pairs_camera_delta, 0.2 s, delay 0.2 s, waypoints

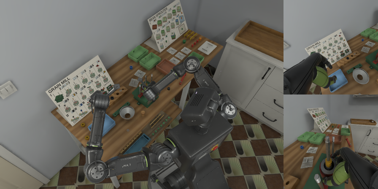R 33 -46 1475, -40 15 90, 70 -59 41, 43, tips 14 7 125, 15 85 125, 7 45 63, -10 43 56, -22 42 51. L -202 43 1165, 20 42 88, 68 59 -43, 14, tips 16 -27 124, 15 -67 125, 6 -43 74, -10 -40 66, -22 -39 59. Base. Camera 1287, -1 -59 -81

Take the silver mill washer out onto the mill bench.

R: position x=+0 y=+1 z=+0 rotation rx=-0.1 ry=+0.1 rz=-0.1 grip=-1 thumb thumb_x=+0 thumb_y=-1 thumb_z=+0 index index_x=+0 index_y=+1 index_z=+0 middle middle_x=+0 middle_y=+0 middle_z=+0 ring ring_x=+0 ring_y=+0 ring_z=+0 little little_x=+1 little_y=-1 little_z=+1 | L: position x=+0 y=+0 z=+0 rotation rx=-0.1 ry=+0.3 rz=-0.3 grip=-1 thumb thumb_x=+0 thumb_y=-1 thumb_z=+0 index index_x=+0 index_y=+0 index_z=+0 middle middle_x=+0 middle_y=+0 middle_z=+0 ring ring_x=+0 ring_y=+0 ring_z=-1 little little_x=+0 little_y=+0 little_z=-2 | base forward=+0 left=+0 turn_left=+0.0
